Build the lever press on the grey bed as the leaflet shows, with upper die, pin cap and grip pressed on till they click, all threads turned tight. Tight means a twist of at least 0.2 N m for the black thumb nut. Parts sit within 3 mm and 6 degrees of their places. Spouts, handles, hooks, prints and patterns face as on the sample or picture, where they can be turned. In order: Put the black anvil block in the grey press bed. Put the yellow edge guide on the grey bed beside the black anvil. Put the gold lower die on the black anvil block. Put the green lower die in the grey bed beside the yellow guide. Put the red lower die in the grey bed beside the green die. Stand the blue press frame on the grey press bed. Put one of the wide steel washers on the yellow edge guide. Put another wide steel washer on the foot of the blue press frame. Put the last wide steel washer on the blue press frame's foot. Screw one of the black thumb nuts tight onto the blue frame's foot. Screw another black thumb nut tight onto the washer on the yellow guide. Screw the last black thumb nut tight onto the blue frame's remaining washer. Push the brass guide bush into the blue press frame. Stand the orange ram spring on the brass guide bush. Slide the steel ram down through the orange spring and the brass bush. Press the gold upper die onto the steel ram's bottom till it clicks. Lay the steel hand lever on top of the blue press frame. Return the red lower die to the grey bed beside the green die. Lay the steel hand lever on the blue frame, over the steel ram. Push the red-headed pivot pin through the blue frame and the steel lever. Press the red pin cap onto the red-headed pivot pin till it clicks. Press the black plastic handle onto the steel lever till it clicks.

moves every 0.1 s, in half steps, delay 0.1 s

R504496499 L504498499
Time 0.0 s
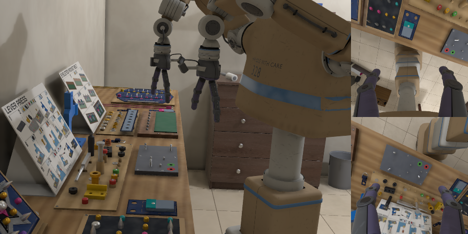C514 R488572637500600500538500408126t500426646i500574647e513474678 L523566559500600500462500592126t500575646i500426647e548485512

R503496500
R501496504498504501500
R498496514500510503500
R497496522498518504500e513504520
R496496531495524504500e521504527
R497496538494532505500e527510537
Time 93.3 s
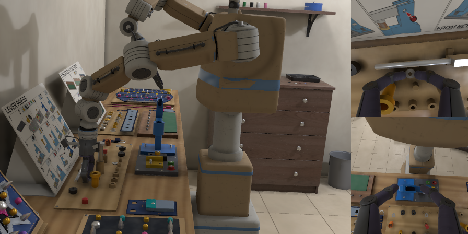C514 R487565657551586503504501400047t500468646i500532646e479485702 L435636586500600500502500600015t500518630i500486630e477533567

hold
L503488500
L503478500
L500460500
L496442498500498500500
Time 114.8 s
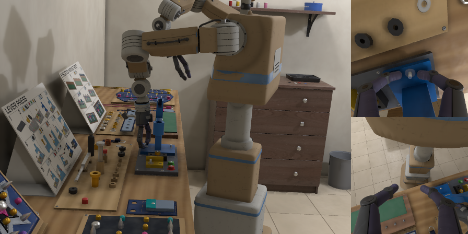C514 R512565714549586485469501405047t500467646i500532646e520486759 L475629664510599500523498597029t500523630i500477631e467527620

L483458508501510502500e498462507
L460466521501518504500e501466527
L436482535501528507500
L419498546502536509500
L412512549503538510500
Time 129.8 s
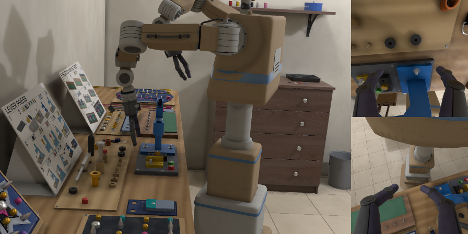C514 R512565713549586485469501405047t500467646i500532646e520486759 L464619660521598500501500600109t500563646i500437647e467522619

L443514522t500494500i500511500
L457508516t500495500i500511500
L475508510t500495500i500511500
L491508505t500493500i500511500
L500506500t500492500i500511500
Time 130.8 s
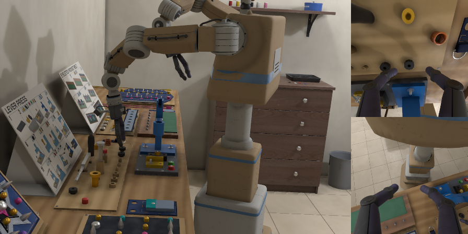C514 R512565714549586485469501405047t500467646i500532646e520486759 L452624664520598500501500600056t500541646i500469647e469526629

Lt500488500i500504500
Lt500492500
Lt500498499i500507498
L506496498t500496500i500501500
Lt500496499i500504499
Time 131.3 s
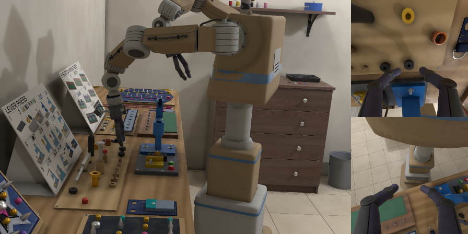C514 R512565714549586485469501405047t500467646i500532646e520486759 L452624664520598500501500600037t500530646i500476646e469526629

Lt500493499i500506499
Lt500499500i500498500
hold
Li500495501
hold
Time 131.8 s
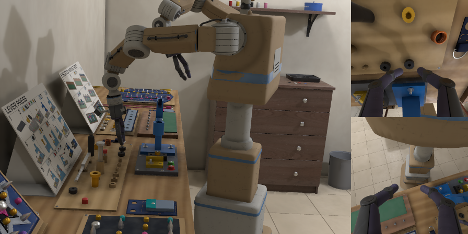C514 R512565714549586485469501405047t500467646i500532646e520486759 L452624664520598500501500600033t500526646i500476646e469526629

hold
hold
L503514500500502500500
L503530500502504499500
L504534499
L503524500
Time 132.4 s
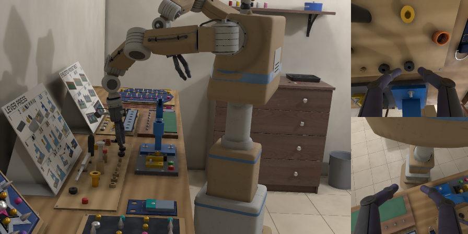C514 R512565714549586485469501405047t500467646i500532646e520486759 L452629664521598500502500600035t500526646i500475647e470529631

L504512499
hold
hold
hold
Lt500488500i500511500
Lt500496499i500506499
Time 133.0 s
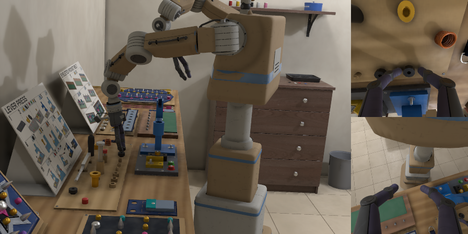C514 R512565714549586485469501405047t500467646i500532646e520486759 L452631664521598500502500600034t500526646i500475646e471531631

Lt500491497i500515496
Lt500486494i500523491
L504490499t500486495i500519492
L507474499t500492498i500510497
L522464498500498500500t500494499i500508498
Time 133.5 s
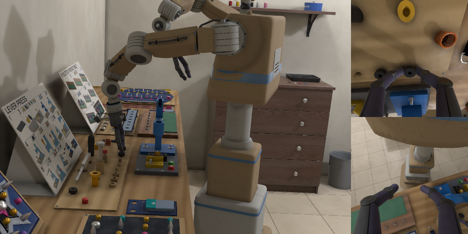C514 R512565714549586485469501405047t500467646i500532646e520486759 L453630664521598500502500600021t500520645i500482646e470529630

L547464498
L573462499499496498500t500493498
L587450500499494498500i500509497e489468457
L583448498t500492497i500512496e491468466
L566458499500496500500t500490497i500514495e494478479
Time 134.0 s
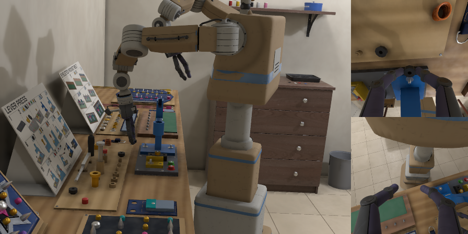C514 R512565713549586485469501405047t500467646i500532646e520486759 L465622664521598500499500600022t500520646i500481646e467523621

L544476498t500489496i500517494e497490490
L526496497t500491497i500514495
L513508497t500495498i500509497
L506508501
Lt500494498
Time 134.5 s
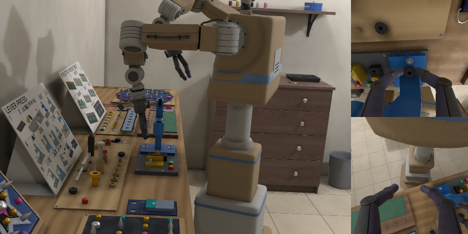C514 R512565714549586485469501405047t500467646i500532646e520486759 L475617664520598501498500600022t500520646i500481646e466521617

hold
hold
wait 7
L503500500
L502504499
L502506499498500501500
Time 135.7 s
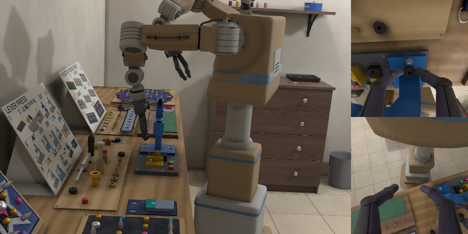C514 R512565714549586485469501405047t500467646i500532646e520486759 L475619664521598501498500600022t500520646i500481646e467522618

L502508499
L503508500
L503508500
L503506500
L503508500
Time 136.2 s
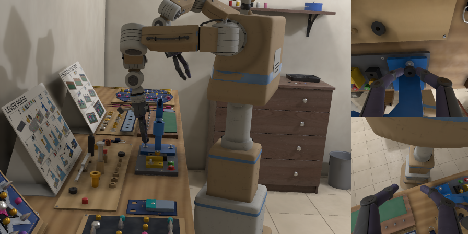C514 R512565714549586485469501405047t500467646i500532646e520486759 L475621664520598500498501600022t500520646i500481646e467523619

L503508500
L504508499
L502506499
L502504499
L503502500
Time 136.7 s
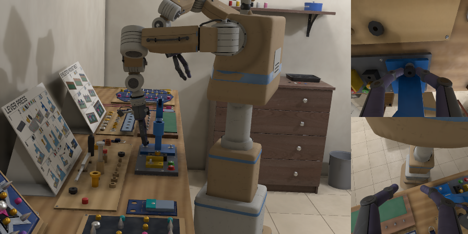C514 R512565714549586485469501405047t500467646i500532646e520486759 L475624664520598500498501600022t500520646i500481646e467525619

hold
hold
L500498500t500495499i500507498
L495498497t500498499i500503499
L483498478500498500500t500501500i500499500
L479498460t500503500i500497500
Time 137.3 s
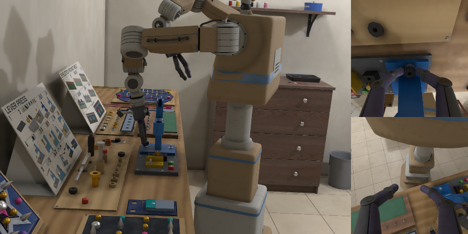C514 R512565714549586485469501405047t500467646i500532646e520486759 L473624663520598500497500600023t500522646i500482646e467525618

L517498464500500500500
L559500487t500497499
L563500535t500493498
L529500569t500486497
L473496562
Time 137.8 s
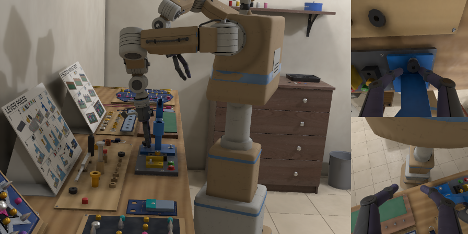C514 R513565713549586485469501405047t500467646i500532646e520486759 L479624666520598500497500600028t500523645i500478646e467526621

L438498521t500499500i500499500
L437496463i500506499
L476496427t500502501i500516497
L535498434
L571498480i500502500
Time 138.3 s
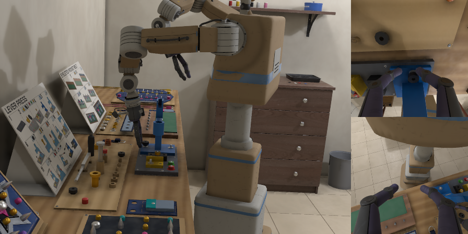C514 R512565713549586485469501405047t500467646i500532646e520486759 L471624659520598501496499600031t500526646i500478646e466525614

L570498537
L533500568t500488498
L472496565t500493499i500499500
L435498521t500499500
L436498464
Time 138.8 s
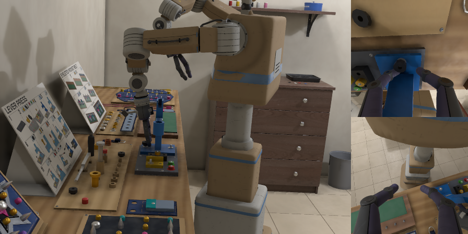C514 R513565714549586485469501405047t500467646i500532646e520486759 L477625669522598499497501600040t500522646i500466649e468527624

L476498427i500516497e490484432
L535498434
L571496477i500503500
L570496537i500499500
L534498570t500488498i500499500
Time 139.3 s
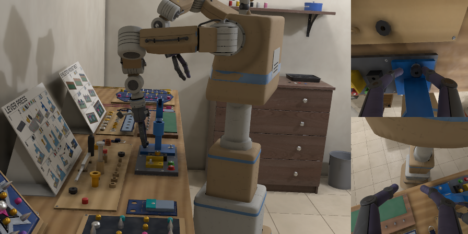C514 R512565714549586485469501405047t500467646i500532646e520486759 L479625662520598501497500600033t500528647i500478646e467526616

L472498565i500499500
L435500521t500499499
L436498461
L476498427t500501500i500516497
L535498434
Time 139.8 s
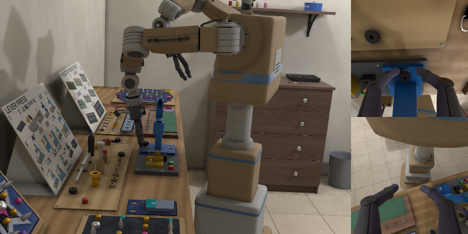C514 R512565714549586485469501405047t500467646i500532646e520486758 L470625662521598500497500600031t500523645i500475647e467525618

L570496478i500502500
L568498538
L532500569t500487498
L471496564
L436498525t500499500
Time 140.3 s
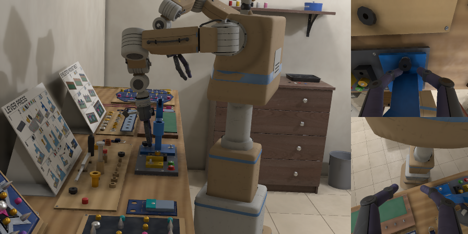C514 R513565713549586485469501405047t500467646i500532646e520486759 L479625668521598500497500600031t500523646i500476647e467527621

L443496486
L480496468i500517497
L506496469i500513497
Li500504499
Li500499500
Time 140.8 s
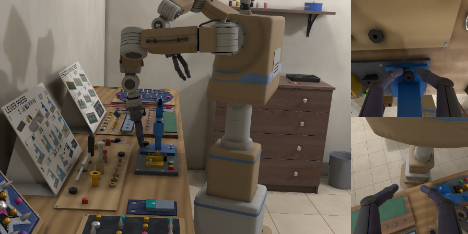C514 R512565713549586485469501405047t500467646i500532646e520486759 L472625664521598501497500600026t500523646i500480646e467526620

hold
L500498500
hold
L500498487
L496498465
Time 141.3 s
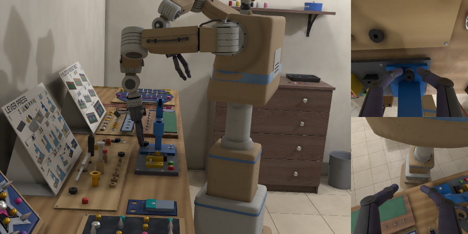C514 R512565714549586485469501405047t500467646i500532646e520486759 L471625663521598500497500600029t500523646i500478646e467526619

L513498462
L553498476e499496476
L570498514
L556500558t500490498
L500498571t500488498
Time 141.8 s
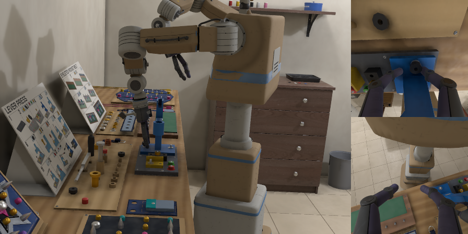C514 R512565713549586485469501405047t500467646i500532646e520486759 L479625664520598501497500600031t500525646i500478646e467526619

L449498545t500497499
L434498491t500501500
L447496440i500512498
L507498425i500514498
L560496453i500504499
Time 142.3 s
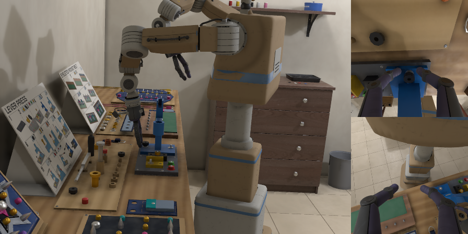C514 R512565714549586485469501405047t500467646i500532646e520486758 L471625660521598500497500600031t500524646i500477647e467525616

L570496511t500499500i500501500
L559500558t500491499i500499500
L500498571t500488498
L447498546t500497499
L434498491
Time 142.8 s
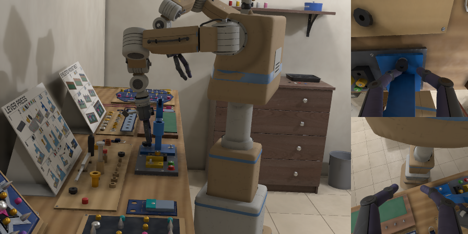C514 R513565714549586485469501405047t500467646i500532646e520486759 L478625669521598500497501600034t500522646i500472648e468527623

L449496441t500502500i500512498
L506498427i500514498
L560498453i500505499
L570496508i500501500
L559500558t500491499i500499500
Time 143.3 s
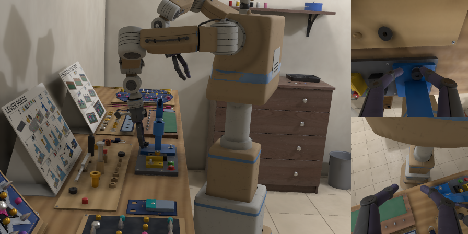C514 R512565714549586485469501405047t500467646i500532646e520486759 L477625660520598501497500600037t500532647i500479646e467526615

L499498572t500488498
L449498548t500497500
L434498491
L450496440t500502501i500514498
L507498425t500501500i500514497e487490431
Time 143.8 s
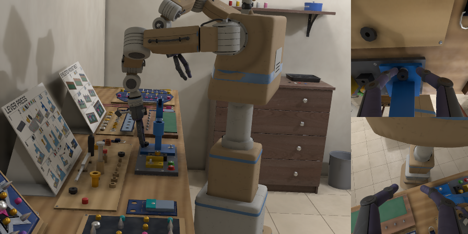C514 R512565714549586485469501405047t500467646i500532646e520486758 L470625664521598500497501600032t500522646i500474647e467526620

L560496453i500504499e493494452
L569496497
L551498526t500490498i500498500
L510498533t500487498i500498501
L497498522t500495499
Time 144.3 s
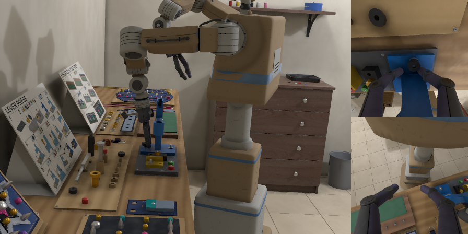C514 R513565714549586485469501405047t500467646i500532646e520486759 L479625663520598500497500600029t500523646i500478646e467526618

Lt500499500
Lt500502500
hold
L505498506
L510498520
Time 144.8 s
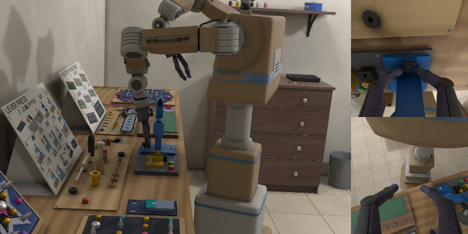C514 R512565713549586485469501405047t500467646i500532646e520486759 L478625664521598500497500600030t500523646i500477647e467526620

L493498523
L453496514
L439496487
L457496462i500509498
L510498454
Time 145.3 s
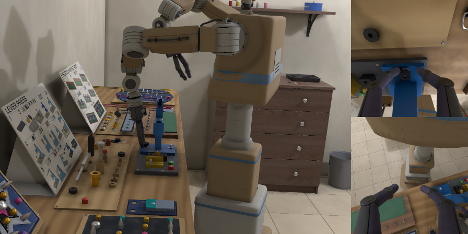C514 R512565714549586485469501405047t500467646i500532646e520486758 L471625665521598500497500600033t500523646i500474648e468526623

L557498473i500502499
L567496508
L547498537t500494499
L497498545t500494499
L448498528t500498500
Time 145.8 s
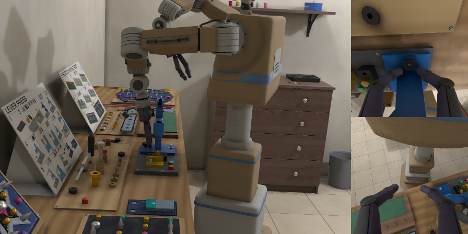C514 R513565713549586485469501405047t500467646i500532646e520486759 L479625667520598500497500600029t500523646i500477646e467526621

L437498491t500500501
L457496462t500501500
L508498453i500507499
L557498473i500502500
L567496508
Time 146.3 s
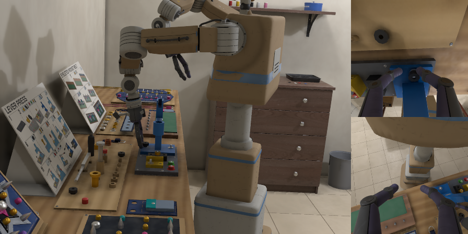C514 R512565713549586485469501405047t500467646i500532646e520486759 L474625661520598501497499600034t500528647i500478646e467526616

L550498537t500494499
L496498547
L448498528
L437498491
L457496462t500501500
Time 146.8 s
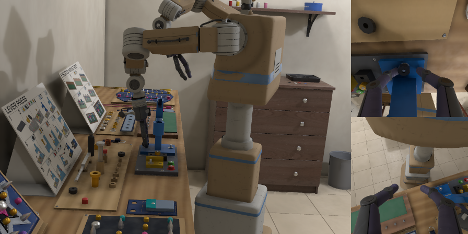C514 R512565714549586485469501405047t500467646i500532646e520486758 L472625666521598500497501600034t500523646i500472648e468526622

L510498454i500507499
L557498473i500502499
L567498508i500501500
L548498536t500494499
L497496545i500499500
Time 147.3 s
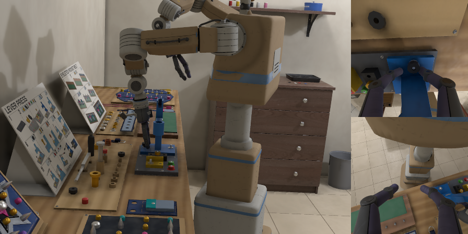C514 R512565713549586485469501405047t500467646i500532646e520486759 L479625664520598501497500600030t500525646i500478647e467527619

L447498526t500498500
L438498493
L453496463t500501500i500507499e495486474
L510498454i500506499e494490457
L556498471e495498471
